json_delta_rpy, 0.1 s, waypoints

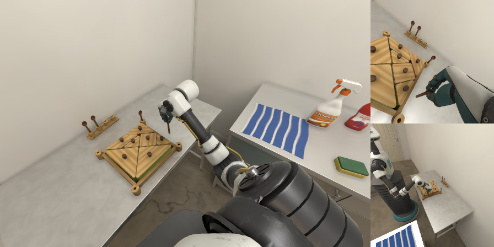R 499 -319 1024, 0 -1 -100, 98 17 0, 0, tips 15 38 124, 24 53 126, 6 53 126, -10 43 56, -22 42 51. Base. Head -40 46. Camera 55 -56 1530, 53 -44 -72, -64 -77 0

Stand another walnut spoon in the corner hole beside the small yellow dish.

{"arm": {"position": {"x": -72.6, "y": -0.7, "z": -11.0}, "rotation": {"roll": 0.8, "pitch": 0.6, "yaw": 2.2}, "thumb": {"thumb_x": 1.7, "thumb_y": 9.1, "thumb_z": -3.0}, "index": {"index_x": -1.6, "index_y": -6.0, "index_z": -2.2}, "middle": {"middle_x": -0.6, "middle_y": -3.1, "middle_z": -2.0}, "ring": {"ring_x": -0.1, "ring_y": -0.6, "ring_z": 0.2}, "little": {"little_x": 0.8, "little_y": -0.8, "little_z": 0.4}}, "base": {"forward": -0.2, "left": 0.2, "turn_left": 0.0}, "head": {"pan": 0.6, "tilt": 0.1}}
